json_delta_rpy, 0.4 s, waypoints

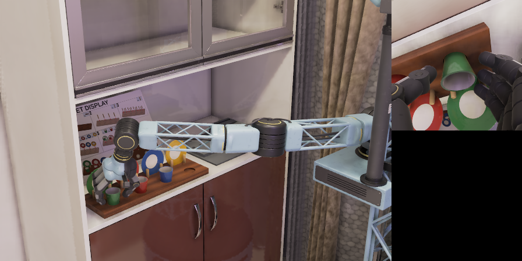R 532 878 63, 39 2 -92, 32 94 15, 66, tips 0 -45 176, 30 42 178, 0 45 178, -30 42 178. Camera -949 1700 970, 72 -58 -37, -63 -77 -1

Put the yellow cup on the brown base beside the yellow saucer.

{"arm": {"position": {"x": 0.1, "y": -1.6, "z": 37.5}, "thumb": {"thumb_x": 0.0, "thumb_y": -0.8, "thumb_z": 0.0}, "index": {"index_x": 0.0, "index_y": 1.0, "index_z": 0.6}, "middle": {"middle_x": 0.0, "middle_y": -1.2, "middle_z": 0.3}, "ring": {"ring_x": 0.0, "ring_y": 0.6, "ring_z": 0.0}}}
